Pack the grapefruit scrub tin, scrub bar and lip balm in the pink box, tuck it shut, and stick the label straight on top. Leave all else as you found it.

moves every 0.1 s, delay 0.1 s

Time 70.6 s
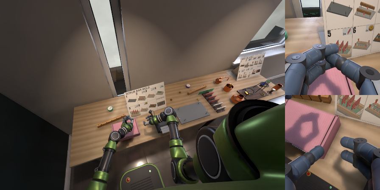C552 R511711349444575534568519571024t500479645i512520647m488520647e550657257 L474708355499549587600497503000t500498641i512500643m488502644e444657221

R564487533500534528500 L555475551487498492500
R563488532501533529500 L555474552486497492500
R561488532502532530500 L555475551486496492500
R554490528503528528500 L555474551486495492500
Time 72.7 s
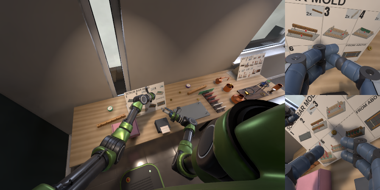C552 R548703369445538574573565521024t500479645i512520647m488520647e553657264 L516690395505577564596478518000t500498641i512500643m488502643e465638276

B499502497
B494510487
L499498498 B486521470
B479533453
R497495493501500500500 L497495493501500500500 B475543441
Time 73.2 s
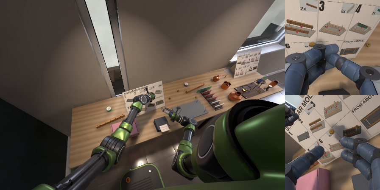C552 R547704368444538574573566521024t500479645i512520647m488520647e551657260 L515691393505577563596479519000t500498641i512500643m488502643e463638273

B472548435
B472548434
B474544439
B479537449
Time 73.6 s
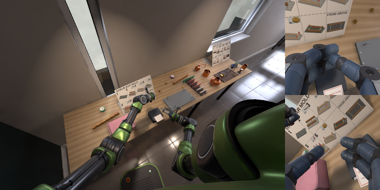C552 R547703370444537574573565522024t500479645i512520647m488520647e552657265 L516690395505577564596478518000t500498641i512500643m488502643e465639277

B485526464
B493513481
hold
hold
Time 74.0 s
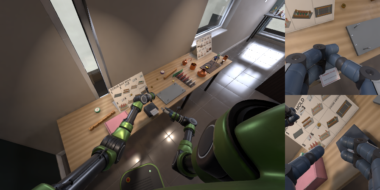C552 R548703371445537574573565522024t500479645i512520647m488520647e554657266 L517690396505577564596478518000t500498641i512500643m488502643e467638279

hold
hold
hold
hold
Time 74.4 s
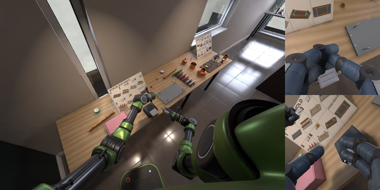C552 R547704369444537574572566521024t500479645i512520647m488520647e552657263 L516691395505577563596479519000t500498641i512500643m488502643e464638275

hold
hold
hold
hold
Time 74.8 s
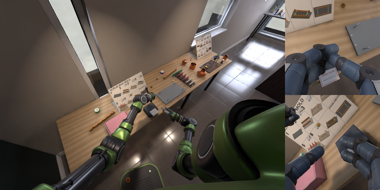C552 R548703370444537574573565521024t500479645i512520647m488520647e553657264 L516690395505577564596478518000t500498641i512500643m488502643e466638277

hold
hold
R499501498 L498501498
R499506498e501507502 L499507498e500506502
